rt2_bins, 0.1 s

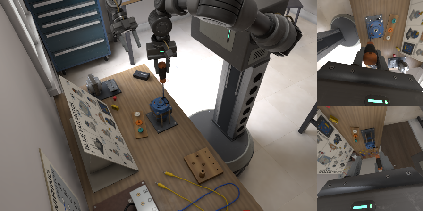R 448 -190 277, 0 69 -73, -100 0 0, 51. L 422 16 269, 0 0 -100, 90 -44 0, 32. Base. Camera 819 681 895, -33 -59 -74, -85 53 -5

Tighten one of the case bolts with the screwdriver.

0 128 128 128 128 128 128 136 128 128 128 128 128 87 255 128 128 128
